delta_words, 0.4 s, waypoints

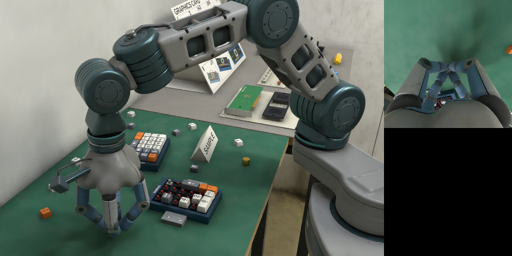R -131 493 584, 0 100 0, -11 0 99, 12, tips 0 -15 156, 15 0 156, 0 16 156, -15 0 156. Base. Camera 530, 1 46 89, 100 -1 0

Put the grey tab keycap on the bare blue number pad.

R right 42 up 31 away 61 ccw 31 close 12t500506497i491500495m500491495r509500495 B500500500
